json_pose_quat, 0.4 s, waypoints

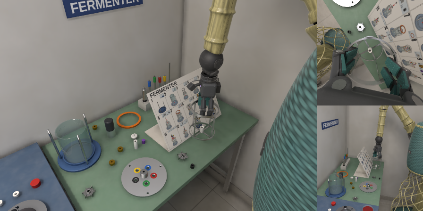R 457 -300 224, 0 -1 -100, 49 -87 1, 82. Base. Camera 208 408 784, 46 -66 -59, -83 -56 -2
{"arm": {"position": [0.457, -0.300, 0.224], "rotation": [0.003, 0.967, 0.254, -0.001], "gripper": 0.082}, "base": [0.000, 0.000, 0.000]}

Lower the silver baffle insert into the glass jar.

{"arm": {"position": [0.482, -0.279, 0.268], "rotation": [0.001, 0.967, 0.254, 0.000], "gripper": 0.083}}
